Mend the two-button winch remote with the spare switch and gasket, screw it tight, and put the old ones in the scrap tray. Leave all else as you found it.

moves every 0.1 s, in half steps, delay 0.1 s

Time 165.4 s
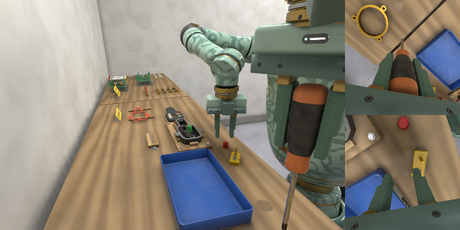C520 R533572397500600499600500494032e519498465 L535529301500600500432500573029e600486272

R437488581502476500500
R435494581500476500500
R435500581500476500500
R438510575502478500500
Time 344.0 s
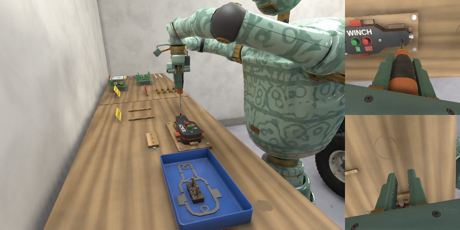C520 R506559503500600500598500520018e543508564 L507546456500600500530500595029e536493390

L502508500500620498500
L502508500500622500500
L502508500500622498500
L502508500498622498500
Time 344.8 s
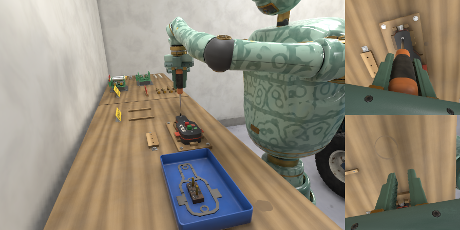C520 R506559503500600500598500520018e543507564 L507545456499600500588501453029e533511391

L502510498501622496500e498512500
L502510498499622496500e500508500
L502510498499620496500e500508500
L502510498498620498500e498506498
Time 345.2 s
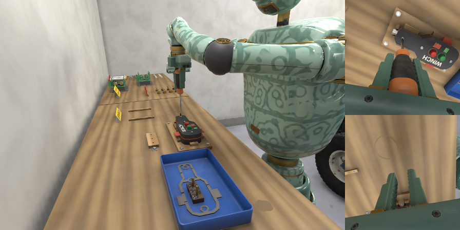C520 R506559503500600500598500520018e543507564 L507545456499600500521501402029e533512391

L502510498499622496500e500506498
L502510498499622496500e500504500
L503510496498622498500e498506500
L503510496498622498500e498506500
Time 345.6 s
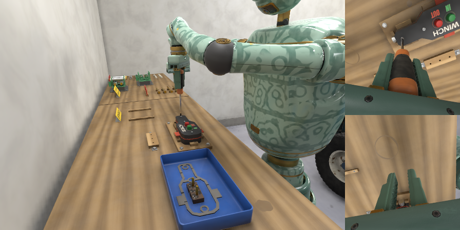C520 R506559503500600500598500520018e543508564 L507545456498600501438499421029e533512390

L500510498499622496500e500506502
L500508498497612495500
L500502498498566498500
L500496498498508498500
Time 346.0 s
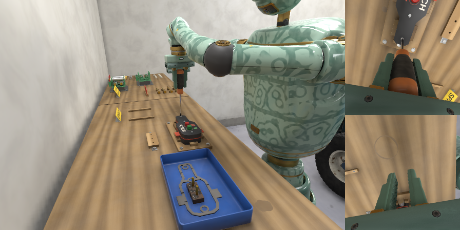C520 R505559503500600500598500520018e543507564 L507545456499600500402499481029e533513391

L502494498500448500500
L504494499498406500500
L504496501498386500500
L502498500500384500500
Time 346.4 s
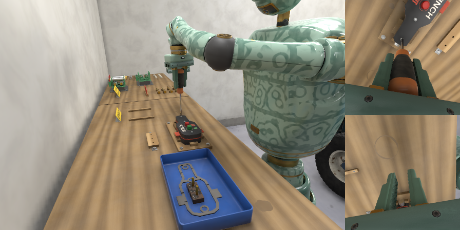C520 R505559503500600500598500520018e543507564 L507545456500600500428500431029e533506390

L502498500500384502500
L502496500500382502500
L502496502500382502500
L502496502502382502500
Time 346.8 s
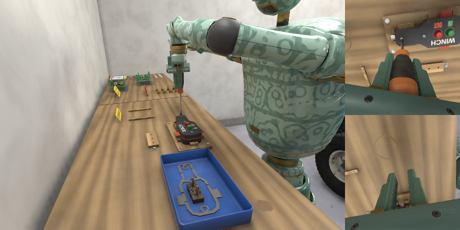C520 R505559503500600500598500520018e543507564 L507545456500600500506500400029e535497389

L502498502502384500500
L500498500500384500500
L498496502500382500500
L500496502500384500500e509480506
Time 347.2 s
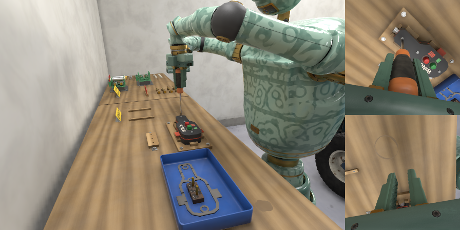C520 R505559503500600500598500520018e543507564 L507545456500600500580500439029e538488390

L500498500500384500500e501496504
L500500498500382500500e498504498
L500500498500382500500e498502502
L500498500500384500500e500500502
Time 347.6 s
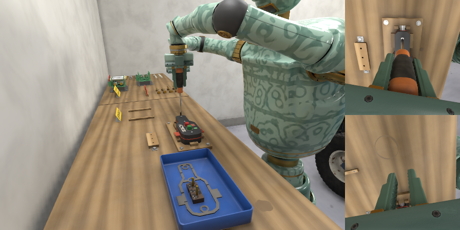C520 R505559503500600500598500520018e543507564 L507545456500600500598500521029e538488391

L500498500500384502500e500500502
L500498498500382502500e498502502
L498498498500382500500e500500500
L500498498500382500500e498504500
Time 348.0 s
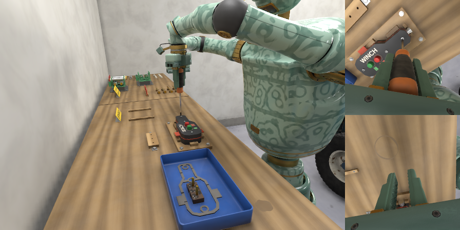C520 R505559503500600500598500520018e543507564 L506545456500600500548500588029e538488391

L502500498500382500500e499504496
L502500498500390500500e500498500
L500500498500430500500
L500502500
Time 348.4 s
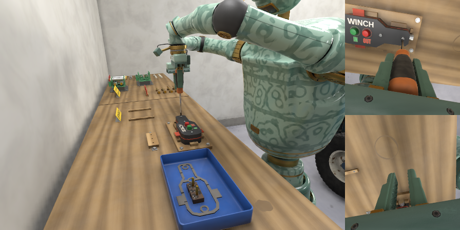C520 R505559503500600500598500520018e543507564 L506545456500600500478500598029e538488391

L502508500500496502500
L500510500
L500506498500500500500
hold
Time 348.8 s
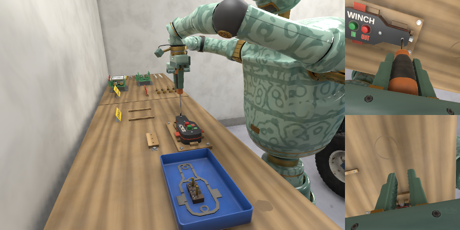C520 R506559503500600500598500520018e543507564 L507546456500600500476500597029e538488390

hold
hold
L502506500500548500500
L502506502500598500500
L500506502500620498500
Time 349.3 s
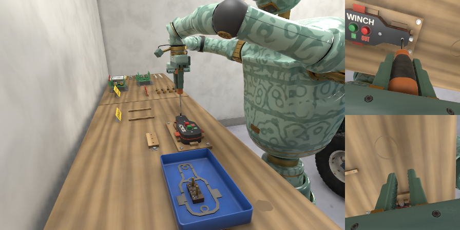C520 R506559503500600500598500520018e543507564 L507546456499600500498500600029e537491390

L502506502500620498500
L504506501500620500500
L504508501500622500500e485558501
L502508500498622498500
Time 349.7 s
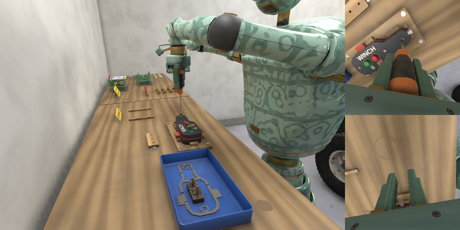C520 R506559503500600500598500520018e543507564 L507546456499600500575501566029e534501389

L502508500499622496500
L504508501500622498500
L504508499500622498500
L504508499501622496500e497536504
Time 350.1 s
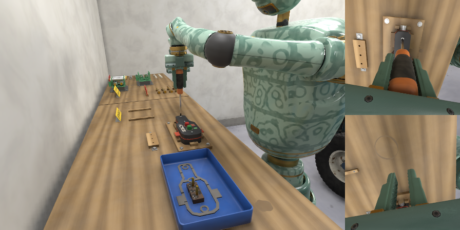C520 R506559503500600500598500520018e543507564 L507546456499600500599501484029e533510391

L504508499501622496500e498522502
L504508499500622498500e498512500
L504508499499622496500e500508498
L502508498499622496500e500506500
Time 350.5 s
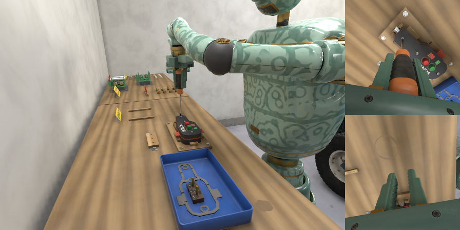C520 R506559503500600500598500520018e543508564 L507546456498600500551501414029e533512391

L503508496499622496500e500506498
L503508496499622496500e500506498
L503508496498622498500e500504498
L502508498498620498500e500502500
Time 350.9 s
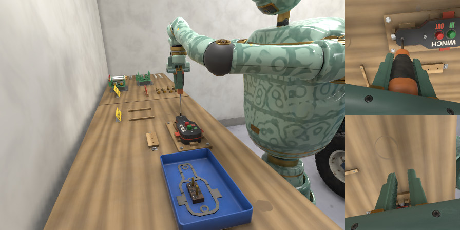C520 R506559503500600500598500520018e543507564 L507546456499600501466500406029e533512390

L501508496499620496500e500506500
L500508498499622496500e500506502
L500508498498614498500e498500500
L500502498498566498500e500490500
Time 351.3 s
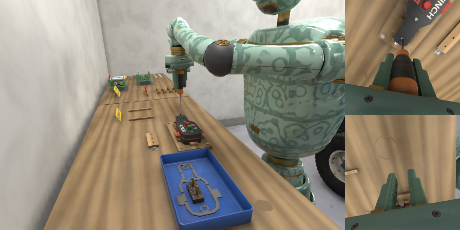C520 R505559503500600500598500520018e543507564 L507546456499600501406499465029e533512390

L500496498498506498500
L502494498498448498500
L504494499498406500500
L504494499498386500500
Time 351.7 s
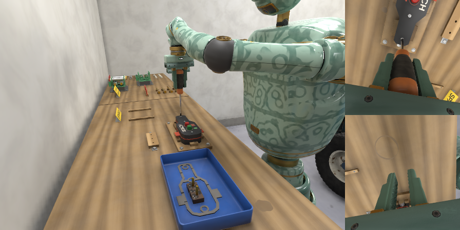C520 R505559503500600500598500520018e543507564 L507545456500600501410500457029e533506389

L504496501500382502500e505464495
L504498503500384502500
L502498502500384502500
L502496502500382500500
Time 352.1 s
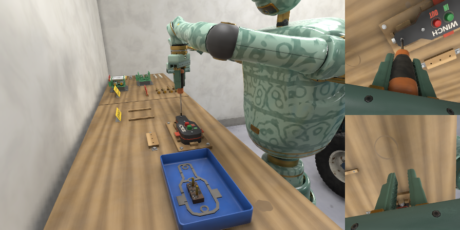C520 R505559503500600500598500520018e543508564 L507545456500600500473500404029e535498389

L502496502500382500500
L500498502500384502500
L500498502500384502500
L500498502500384500500e511474508
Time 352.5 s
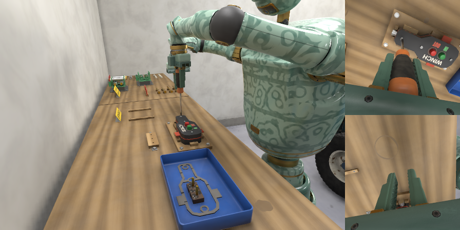C520 R505559503500600500598500520018e543508564 L507545456500600500556500417029e538489390

L500498500502382500500e503488505
L500498500500382502500e500500502
L498498500500382502500e500502498
L498498500500384500500e500502500
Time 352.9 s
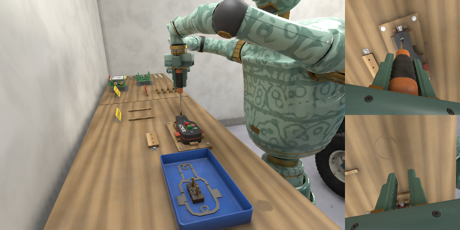C520 R505559503500600500598500520018e543507564 L507545457500600500599500489029e538488391

L498498500500384500500e500502500
L500498498500382500500e500500498
L500500498500382500500e501500496
L500498498500382500500e501500496
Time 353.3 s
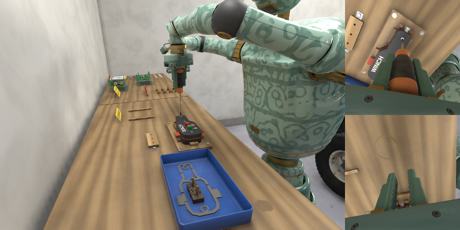C520 R505559503500600500598500520018e543508564 L507545456500600500573500568029e538488391

L500498498500382500500e502494502
L500498498500382502500e502494500
L500498498500390502500e500498500
L502502498500430500500
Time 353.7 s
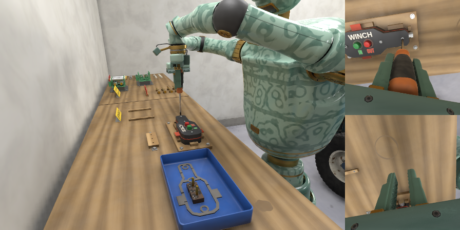C520 R505559503500600500598500520018e543507564 L506545456500600500496500600029e538487391

L500504498
L500506500500496500500
L502508500
L502508500
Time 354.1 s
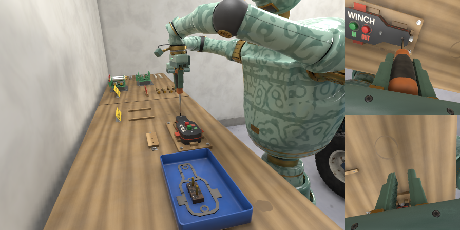C520 R505559503500600500598500520018e543507564 L506546456500600500476500597029e538488391

hold
hold
L500504500500528500500
L500506500500554500500
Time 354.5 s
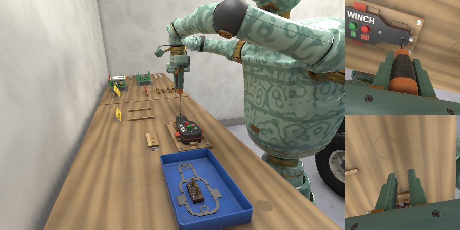C520 R506559503500600500598500520018e543507564 L507546456500600500478500597029e538488391

L500506500500566500500
L502506500500566500500
L502506500500566500500
L502506500500568500500
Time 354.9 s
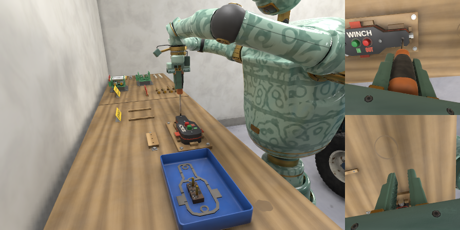C520 R506559503500600500598500520018e543507564 L507546456500600500523500597029e536493390

L500506500500568498500
L502506502500568498500
L502506502500568500500
L504506501500568500500
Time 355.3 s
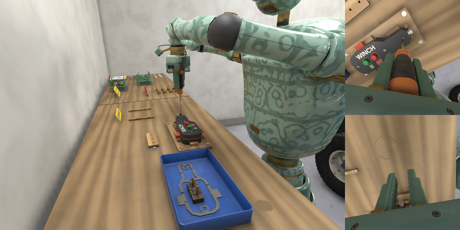C520 R505559503500600500598500520018e543507564 L507546456500600500566500575029e535498390

L502508500500566498500
L502508500500566498500
L504508501500568498500e493536503
L504508501500568498500e493536507
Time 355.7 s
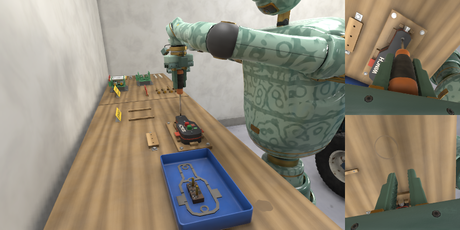C520 R505559503500600500598500520018e543507564 L507546456499600500593501536029e534503390

L504508501500568498500e495534505
L504508501500568498500
L504508501500568498500
L504508501500564498500
